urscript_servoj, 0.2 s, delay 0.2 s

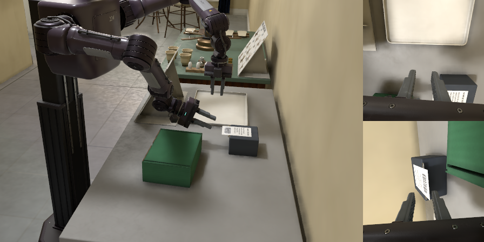R joints 88 -4 -132 95 -22 -72 63, 525 105 886, 90 25 -37, -36 -9 -93, 30. L joints 115 43 -125 99 -70 15 63, 503 245 960, 0 -1 -100, 98 18 0, 28. Torso joints 745. Base. Camera 911 -1202 1546, -33 84 -44, 93 37 2
servoj([1.5415, -0.0641, -2.3073, 1.6572, -0.3896, -1.2549, 1.1016]) # right
rq_move(184) # right
servoj([2.0058, 0.7539, -2.1833, 1.7202, -1.2196, 0.2652, 1.0997]) # left
rq_move(190) # left
set_torso([0.745])
set_base([0.000, 0.000, 0.0000])

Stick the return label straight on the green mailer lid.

servoj([1.5389, -0.0856, -2.3347, 1.6349, -0.3659, -1.2680, 1.1066]) # right
set_base([0.000, 0.000, 0.0003])
